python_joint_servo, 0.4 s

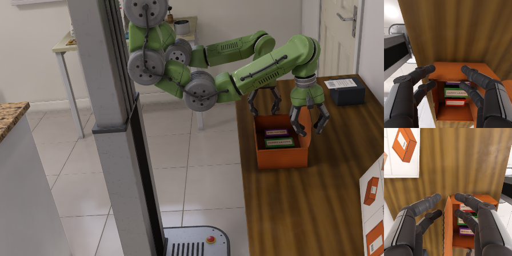R joints -4 -9 50 72 127 137 -46, 510 -170 175, 10 0 -99, -99 3 -10, 25, tips 19 -20 146, 18 21 146, -18 21 147, -18 -20 147. L joints -1 -29 52 76 150 123 -40, 401 134 87, -1 -22 -98, 100 -2 0, 49, tips 19 33 147, 18 -32 147, -18 -33 147, -18 32 147. Torso joints 819. Base. Camera 277 -1321 849, -9 87 -49, 99 5 -11
right.servo_j([-0.071, -0.158, 0.878, 1.258, 2.225, 2.395, -0.808])
right.gripper.move(0.025)
right.move_thumb(0.019, -0.020, 0.146)
right.move_index(0.018, 0.021, 0.146)
right.move_middle(-0.018, 0.021, 0.147)
right.move_ring(-0.018, -0.020, 0.147)
left.servo_j([-0.025, -0.509, 0.912, 1.334, 2.619, 2.152, -0.703])
left.gripper.move(0.049)
left.move_thumb(0.019, 0.033, 0.147)
left.move_index(0.018, -0.032, 0.147)
left.move_middle(-0.018, -0.033, 0.147)
left.move_ring(-0.018, 0.032, 0.147)
torso.move(0.819)
base.move(0.000, 0.000, 0.000)

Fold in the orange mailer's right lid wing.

right.servo_j([-0.118, -0.126, 0.824, 1.292, 2.206, 2.419, -0.517])
right.gripper.move(0.000)
right.move_thumb(0.019, -0.011, 0.143)
right.move_index(0.018, 0.007, 0.141)
right.move_middle(-0.018, 0.007, 0.142)
right.move_ring(-0.018, -0.007, 0.142)
left.servo_j([-0.035, -0.506, 0.886, 1.333, 2.628, 2.108, -0.674])
left.move_index(0.018, -0.033, 0.147)
left.move_middle(-0.018, -0.031, 0.148)
left.move_ring(-0.018, 0.039, 0.148)
torso.move(0.818)
